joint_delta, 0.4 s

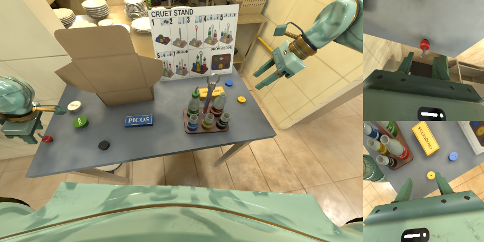R joints 98 59 -87 92 -99 92 -77, 530 -275 152, 7 40 -91, 99 -16 0, 59. L joints 103 94 -111 122 103 -123 -1, 307 541 66, -14 48 -87, -96 -29 0, 50. Torso joints 308. Base. Camera 145 3 467, 51 2 -86, 4 -100 0

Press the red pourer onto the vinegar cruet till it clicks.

R502500501500500502500500 L454472467473420597483500 B500500500
